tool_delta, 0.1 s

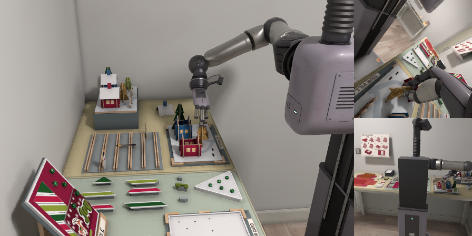R 92 521 1061, -4 100 -6, 8 -5 -100, 6, tips 13 28 105, 20 45 106, 6 48 106, -9 36 47. Base. Camera 614, 1 43 90, 100 -1 0

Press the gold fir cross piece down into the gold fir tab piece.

R500500500500500500510t500496499i500507499m500505499r500497506
